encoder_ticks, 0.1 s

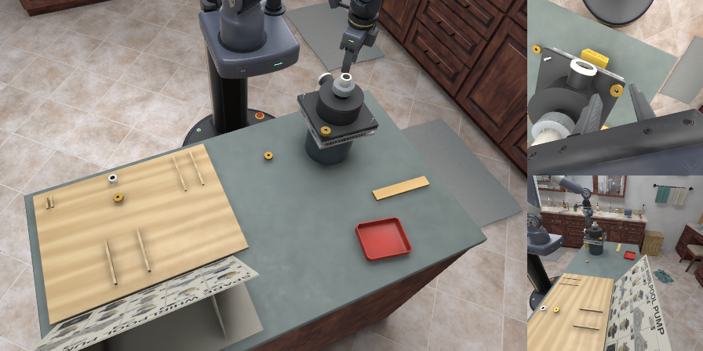R joints -28 22 91 -1 67 165, 421 187 1092, 0 -1 -100, -68 74 -1, 43. Torso joints 570. Base. Camera 1114 -317 1782, -51 21 -83, 33 94 3
1734,2297,3082,2042,2814,3930,43,570,0,0,2048

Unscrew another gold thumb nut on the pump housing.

1731,2336,3064,2045,2789,3951,43,570,0,0,2048
